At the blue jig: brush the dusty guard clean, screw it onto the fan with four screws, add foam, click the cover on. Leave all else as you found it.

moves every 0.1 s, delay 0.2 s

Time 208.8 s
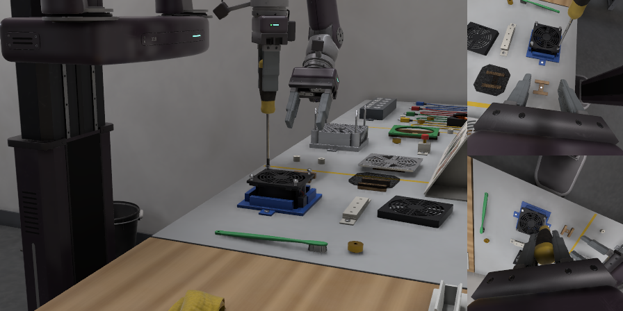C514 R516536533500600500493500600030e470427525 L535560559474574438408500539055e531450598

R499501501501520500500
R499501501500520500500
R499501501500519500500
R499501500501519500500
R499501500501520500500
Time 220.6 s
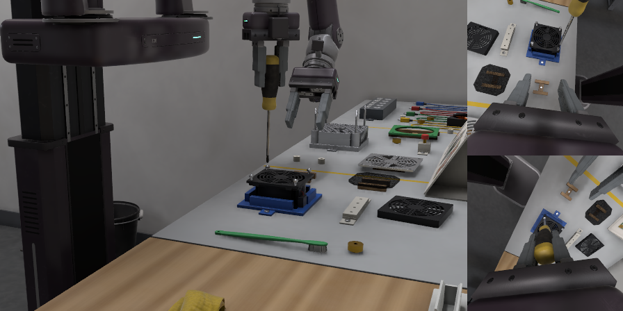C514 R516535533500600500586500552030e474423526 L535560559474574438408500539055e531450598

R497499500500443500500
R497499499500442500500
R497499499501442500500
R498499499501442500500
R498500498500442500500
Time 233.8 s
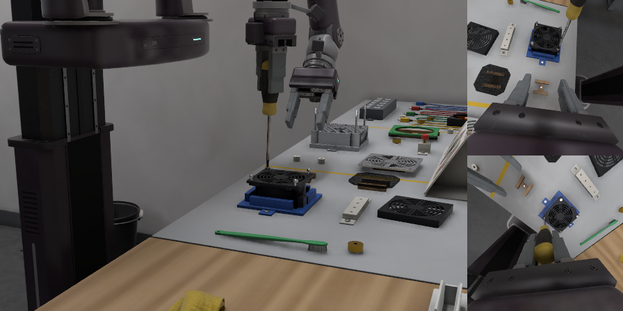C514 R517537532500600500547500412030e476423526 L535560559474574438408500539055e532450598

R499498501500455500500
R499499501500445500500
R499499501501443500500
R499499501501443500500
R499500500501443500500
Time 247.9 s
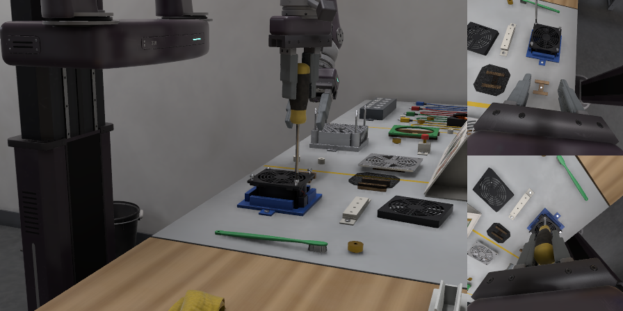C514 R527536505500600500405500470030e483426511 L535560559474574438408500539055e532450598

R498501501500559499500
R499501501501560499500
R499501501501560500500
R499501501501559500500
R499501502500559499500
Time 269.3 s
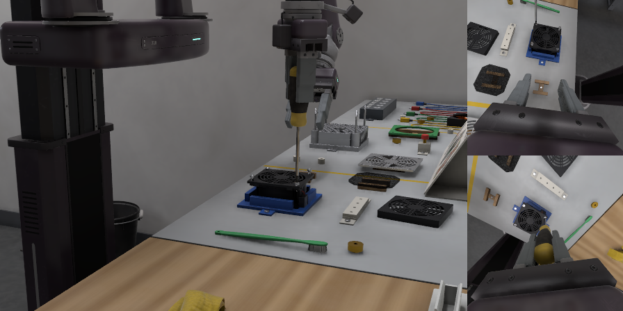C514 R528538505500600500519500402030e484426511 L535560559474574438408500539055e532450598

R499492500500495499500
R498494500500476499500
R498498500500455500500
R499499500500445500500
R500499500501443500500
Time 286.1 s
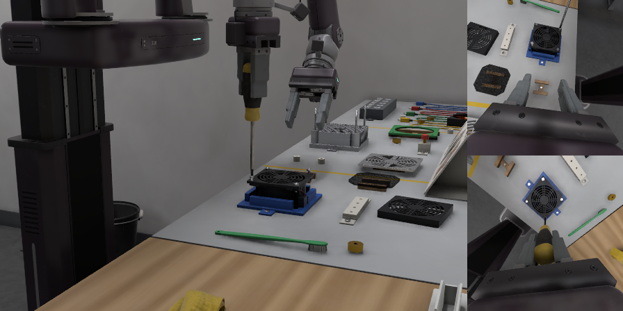C514 R508537513500600500533500405030e474419516 L535560559474574438408500539055e532450598

R498494500
R498492500500494500500
R498494500500475500500
R499498500500455500500
R499500499501445500500
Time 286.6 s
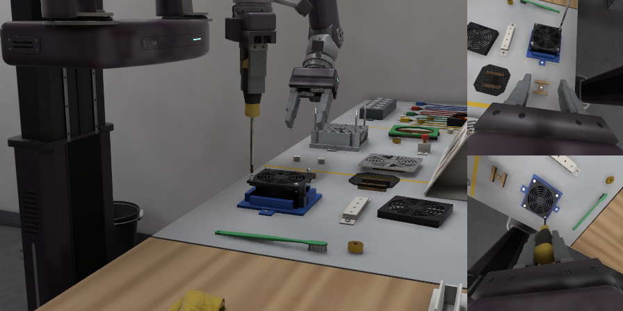C514 R508535513500600500541500409030e472418516 L535560559474574438408500539055e531450598

R499500499501443500500
R499499500500443500500
R499499500500443500500
R499499500501442500500
R499500500501442500500
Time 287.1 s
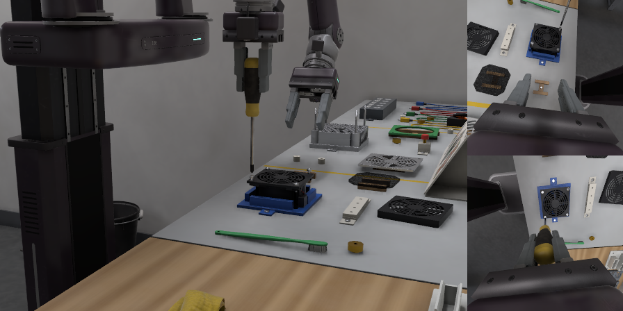C514 R508535513500600500599500490030e472418516 L535560559474574438408500539055e532450598

R499500500500443500500
R499499500500443500500
R499499500500442500500
R499499500500442500500
R499500500500442500500
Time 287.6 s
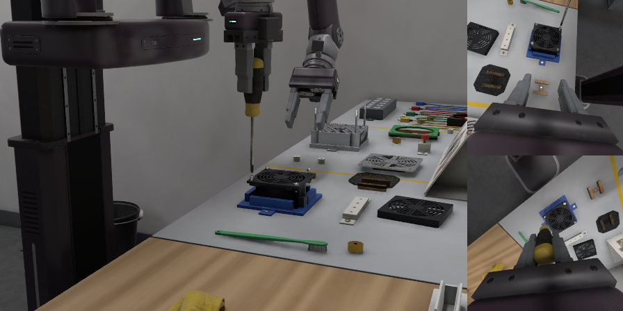C514 R508535513500600500557500582030e472418516 L535560559474574438408500539055e532450598

R499500500501442500500
R499499500501443500500
R499499500500443500500
R499499500500442500500
R499499500500442500500
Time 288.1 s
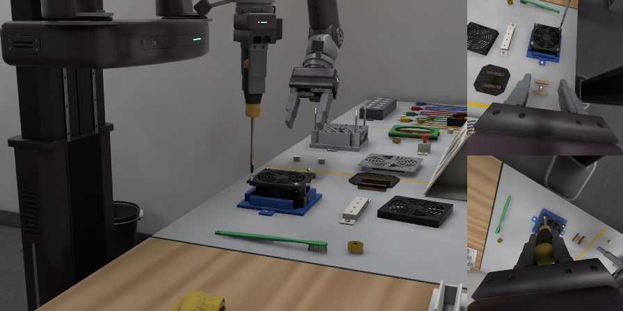C514 R508535513500600500455500589030e473418516 L535560559474574438408500539055e532450598

R499499500500442499500
R499500500500442499500
R498500500500443500500
R498500500500447500500
R499503500500466500500
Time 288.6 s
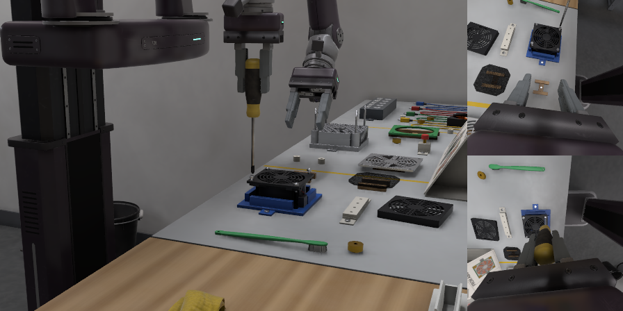C514 R508535513500600500400500503030e473418516 L535560559474574438408500539055e532450598

R499506500500487500500
R499504500
R499501500
hold
hold
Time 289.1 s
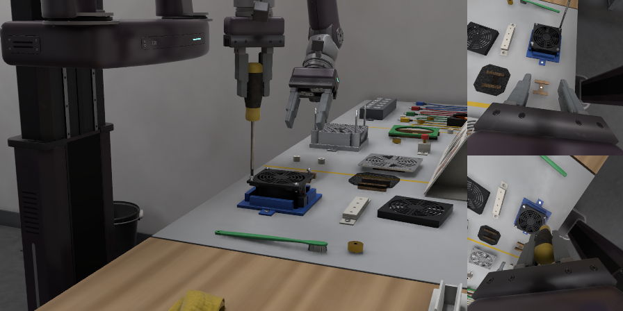C514 R508537513500600500404500473030e474419516 L535560559474574438408500539055e532450598

R499501499500524500500
R499501499500548500500
R499501500500559500500
R499501500500560500500
R499501500500560500500
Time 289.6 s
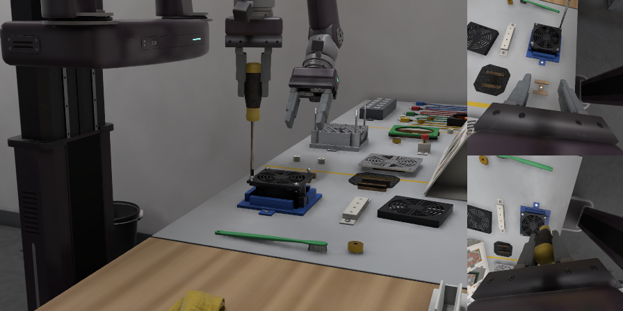C514 R508537513500600500404500528030e474419516 L535560559474574438408500539055e532450598

R499501500500559499500
R499501500500559499500
R499501499500560500500
R499501499500560500500
R499501500499560500500
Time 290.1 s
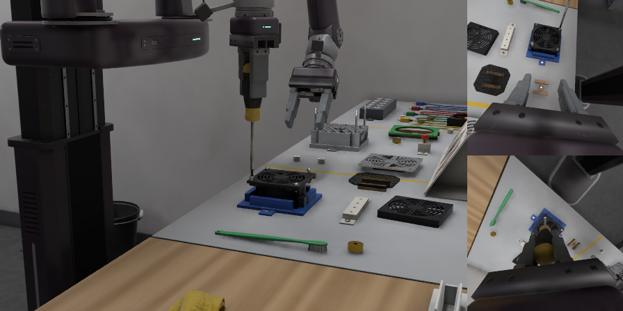C514 R508537513500600500479500598030e474419516 L535560559474574438408500539055e532450598

R499501500499559500500
R498501500500559499500
R498501499500560499500
R499501499500560500500
R499501500500560500500
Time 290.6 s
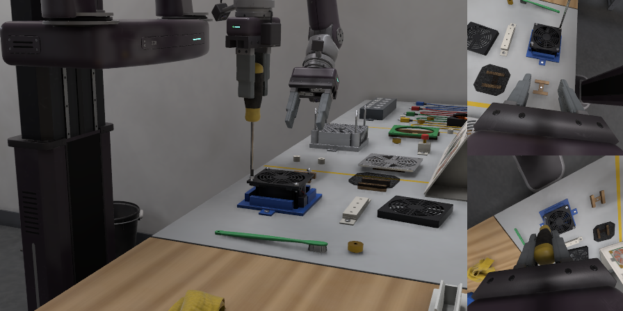C514 R508537513500600500577500564030e474419516 L535560559474574438408500539055e532450598

R499501500499560500500
R498501500499560499500
R498501500500560499500
R499501500500559500500
R499501500500560500500
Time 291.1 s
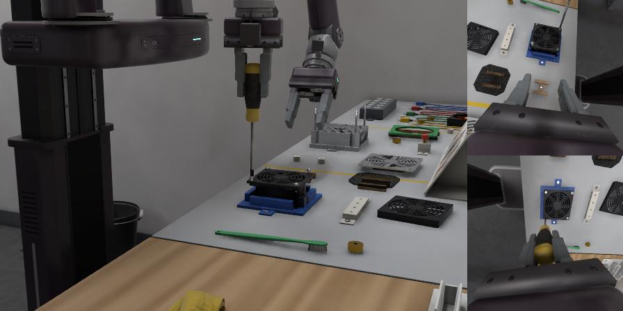C514 R508537513500600500592500461030e474419516 L535560559474574438408500539055e532450598

R499501500499560500500
R498501500499555499500
R498499500500532499500
R499497499500507500500
R499494499
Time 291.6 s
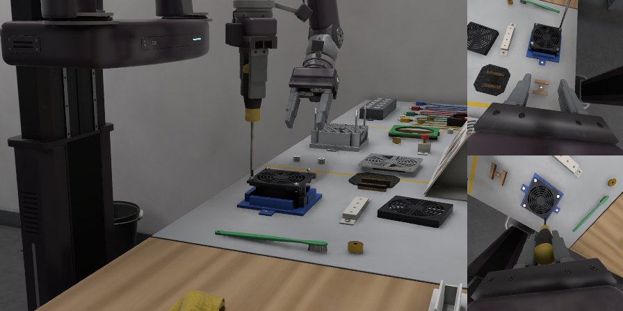C514 R508537513500600500525500403030e474419516 L535560559474574438408500539055e532450598

R499493500500495500500
R499495501500476500500
R499497500500454500500
R499499499501444500500
R499500499501443500500
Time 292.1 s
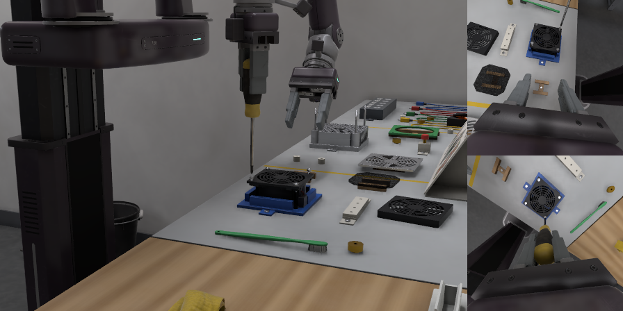C514 R508535513500600500558500419030e473418516 L535560559474574438408500539055e531450598

R499500500500443500500
R499499500500443500500
R499499500501442500500
R499499500501442500500
R499499500500443500500
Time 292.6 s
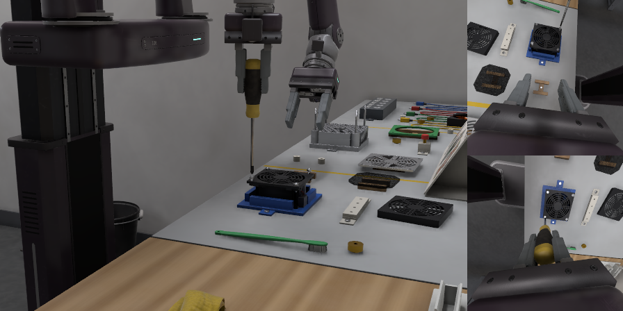C514 R508535513500600500599500511030e473418516 L535560559474574438408500539055e532450598

R499499500500443500500
R499499500501442500500
R499500500501442500500
R499500500500442500500
R499499500500442500500
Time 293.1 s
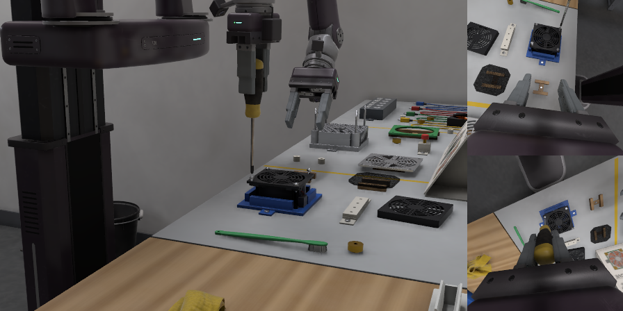C514 R508535513500600500538500593030e473418516 L535560559474574438408500539055e532450598

R499499500500443500500
R499499500500443500500
R499500500500442500500
R499499500500442500500
R499499500501442500500
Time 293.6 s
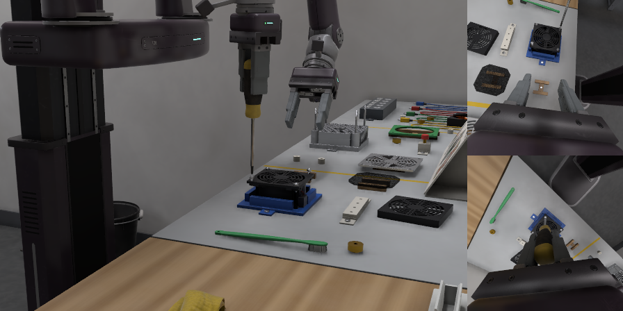C514 R508536513500600500437500578030e473418516 L535560559474574438408500539055e532450598

R498499500501443500500
R498500500500443499500
R499500500500446499500
R499503500500466500500
R499506500500488500500
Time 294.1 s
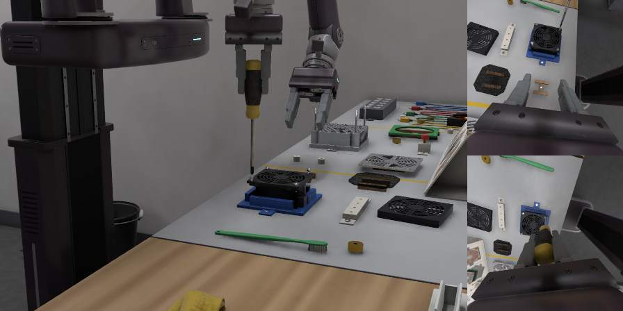C514 R508536513500600500401500484030e473418516 L535560559474574438408500539055e532450598

R499505500
R499502500500500500500
hold
hold
R499501500500524499500
R499501500500549499500
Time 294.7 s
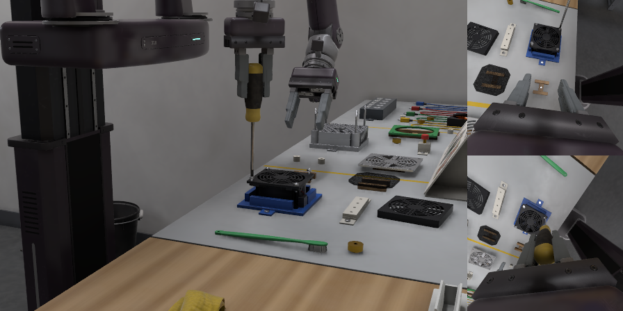C514 R508537513500600500404500473030e475419516 L535560559474574438408500539055e532450598

R499501500500559500500
R499501500500559500500
R499501500500559499500
R498501500500560499500
R499501500500560499500
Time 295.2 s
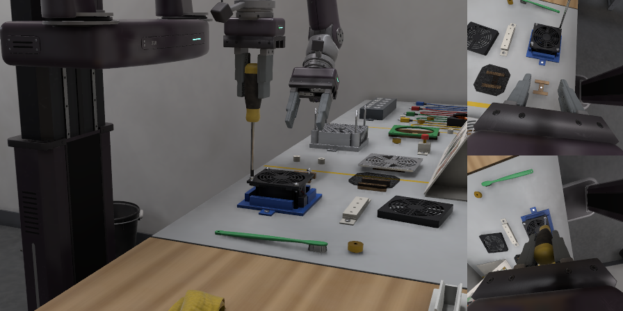C514 R508537513500600500424500565030e475419516 L535560559474574438408500539055e532450598

R499501499500560500500
R499501499500560500500
R499501500500560499500
R499501500499560499500
R499501500500559499500
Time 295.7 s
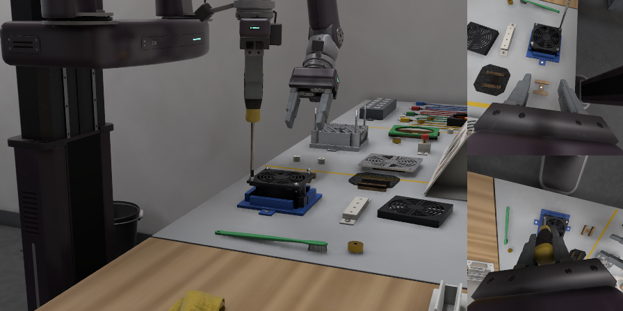C514 R508537513500600500523500597030e475419516 L535560559474574438408500539055e532450598

R499501499500559499500
R499501500500560499500
R499501500500560500500
R499501500500560499500
R498501500500560499500
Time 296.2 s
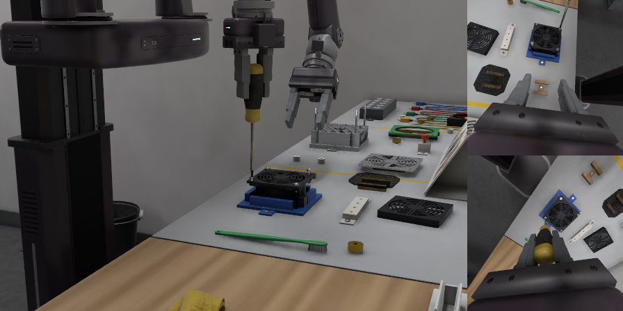C514 R508537513499600500597501525030e475419516 L535560559474574438408500539055e532450598

R499501500499560499500
R499501500500559500500
R499501500500560500500
R499501500499560499500e498502500
R498501500499555499500
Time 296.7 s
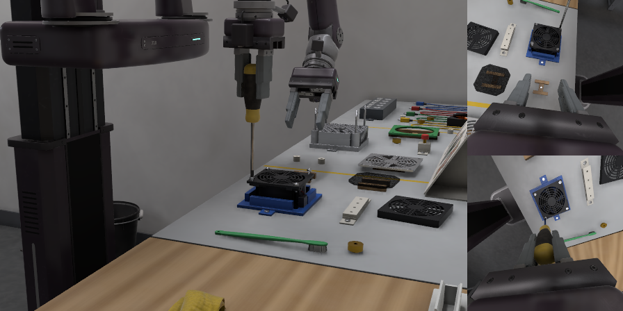C514 R508537513500600500567501426030e475419515 L535560559474574438408500539055e532450598

R498499500500531499500
R499497499500507500500
R500494499500498500500
R499493500500495500500
R498495501500476500500
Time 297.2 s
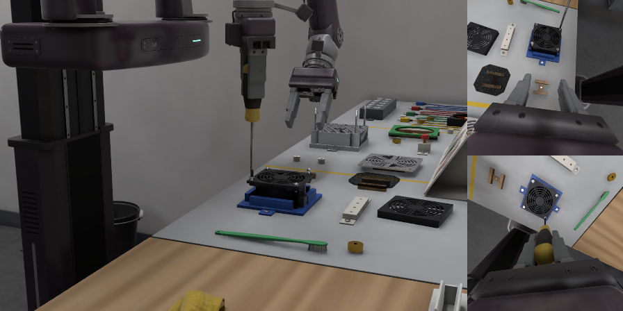C514 R508537513500600500527500404030e473419516 L535560559474574438408500539055e531450598

R499497500500455500500
R499499500500445500500
R499500499500443500500
R499500499501442500500
R499499500501442500500
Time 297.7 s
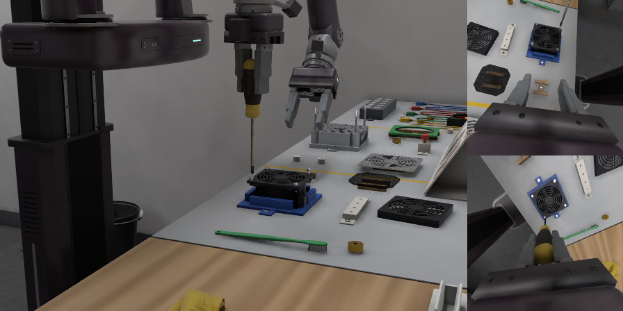C514 R508536513500600500586500449030e473418516 L535560559474574438408500539055e531450598

R499499500500443500500
R499499500500443500500
R499499500500442500500
R499499500500442500500
R499500500501443500500
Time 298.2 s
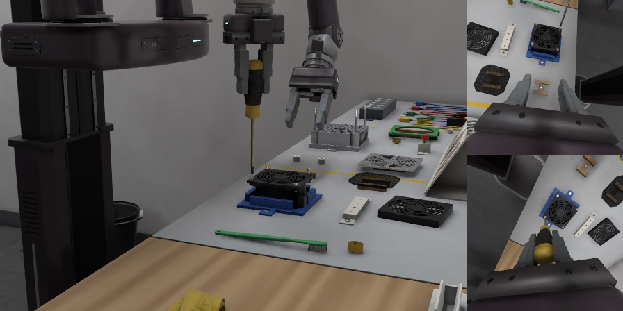C514 R508536513500600500586500552030e473418516 L535560559474574438408500539055e531450598

R499500500501442500500
R499499500500442500500
R499499500500442500500
R499499500500443500500
R499499500500443500500
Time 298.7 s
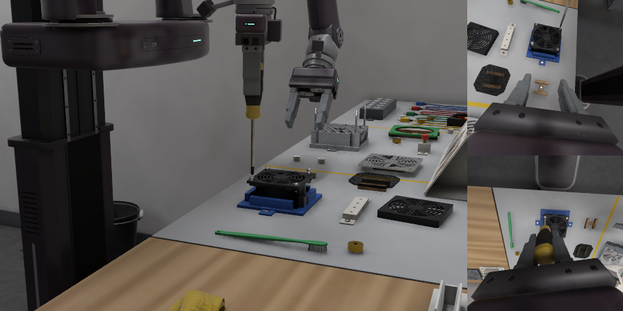C514 R508536513500600500496500600030e473418516 L535560559474574438408500539055e531450598

R499500500500442500500
R499500500500442500500
R499499500500442500500
R498499500500443500500
R498499500501443500500
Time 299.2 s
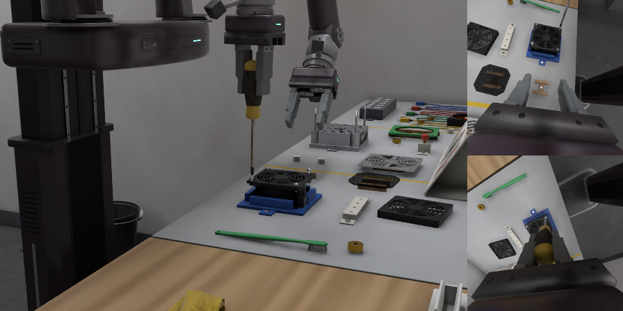C514 R509536513500600500410500544030e473419516 L535560559474574438408500539055e531450598

R499500501501446500500
R499504500500466499500
R499507500500487499500
hold
R499501500
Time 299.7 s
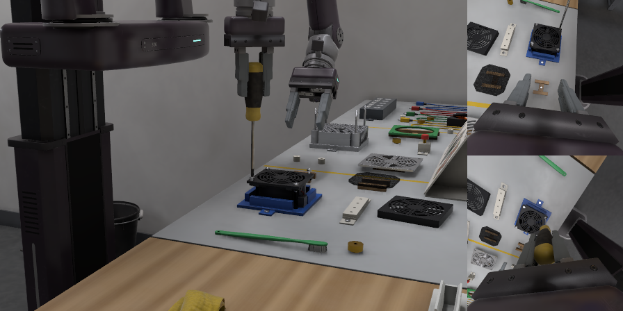C514 R508537513500600500404500473030e474419516 L535560559474574438408500539055e531450598

hold
hold
R499502500500525500500
R499502500500549500500
R499502500500559500500
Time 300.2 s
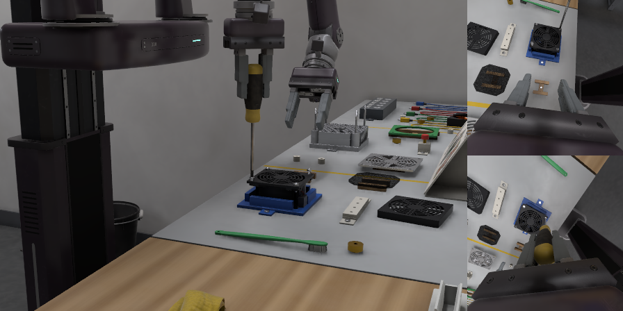C514 R508537513500600500401500486030e474419516 L535560559474574438408500539055e531450598

R499502499500560500500
R499502499500560499500
R499502500499560499500
R499502500499560500500
R499502499500560500500
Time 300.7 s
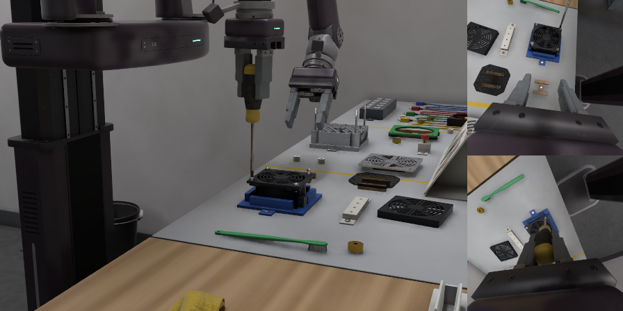C514 R508538513500600500441500580030e475420516 L535560559474574438408500539055e531450598

R499502499500559499500
R498502500500559499500
R499502500500560499500
R499502500500560499500
R499502500500560500500
